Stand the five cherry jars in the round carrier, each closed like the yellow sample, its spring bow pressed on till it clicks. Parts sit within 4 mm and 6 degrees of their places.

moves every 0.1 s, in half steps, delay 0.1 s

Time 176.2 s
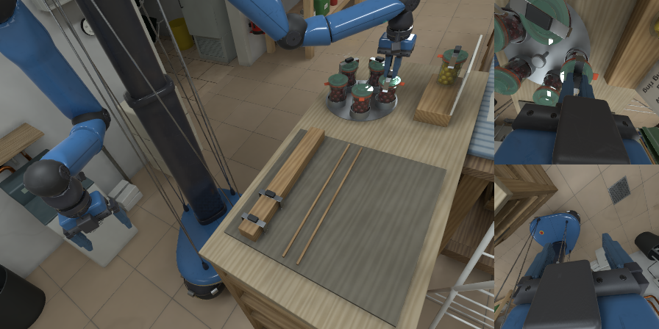C547 R381648340500600500414500449094e363610415 L593648465500600500582500443015e513593459

L497488500
hold
hold
hold
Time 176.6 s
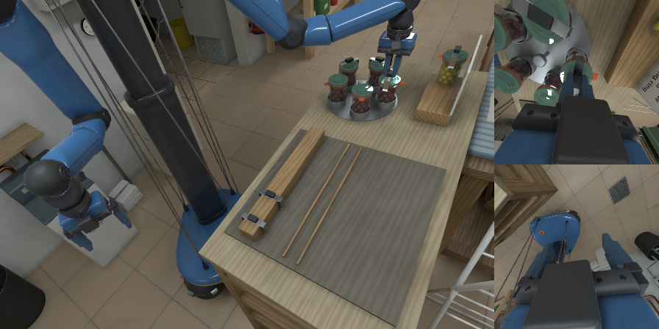C547 R381648340500600500414500449094e363610415 L593647465500600500582500443015e513593459

hold
L499502499
L499508499500500500525
hold
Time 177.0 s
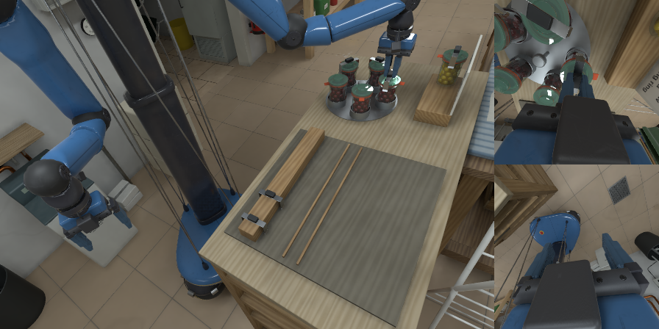C547 R381648340500600500414500449094e363610415 L593647465500600500582500443015e513593459

hold
hold
hold
hold
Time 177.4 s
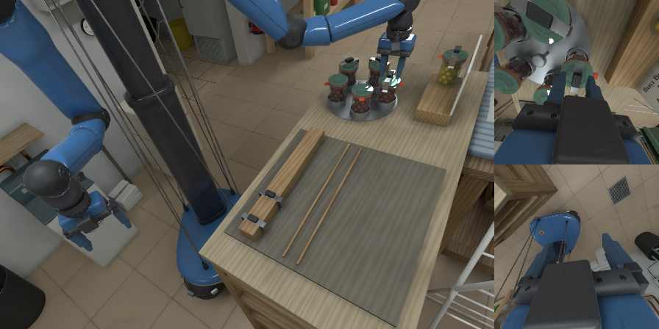C547 R381648340500600500414500449094e363610415 L593647464500600500582500443040e513593459

hold
hold
L493484496500502500500
L483472485500508500500
L460476464500518500500
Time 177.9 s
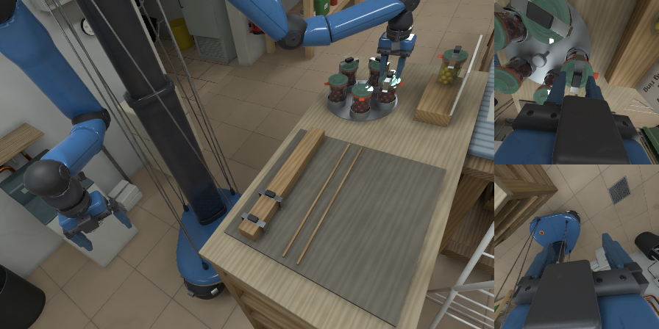C547 R381648340500600500414500449094e363610415 L593646464500600500582500443040e513593459

L436484445500526500500
L423494433500530500500
L417502430500534500500
L417508430499534501500
